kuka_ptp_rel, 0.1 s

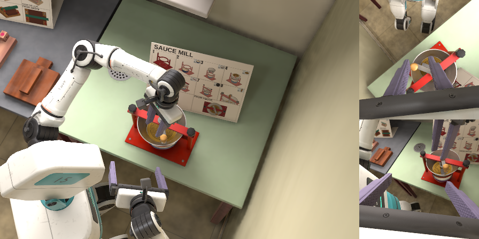R joints 88 22 -25 116 -72 101 41, 305 -5 395, 7 74 -67, 89 -35 -30, 128. L joints 127 27 -99 77 -44 110 -107, 407 133 319, -25 -8 -97, -29 96 0, 44. Torso joints 304. Base. Camera 300 -334 1651, 14 33 -94, 95 -32 2

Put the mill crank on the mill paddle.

; hold
